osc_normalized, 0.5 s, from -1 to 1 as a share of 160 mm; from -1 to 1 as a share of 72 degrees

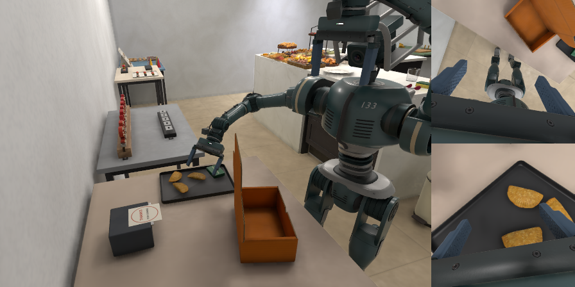R 523 -362 79, 69 28 -67, 50 -85 16, 110. L 437 125 524, 0 0 -100, 0 -100 0, 110. Base. Camera 1015 469 657, -51 -74 -44, -82 58 -3

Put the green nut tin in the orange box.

[-0.175, -0.057, -0.055, -0.240, 0.200, 0.215, -1.00, 0.000, 0.000, 0.000, 0.000, 0.000, 0.000, -1.00, 0.000, 0.000, 0.000]
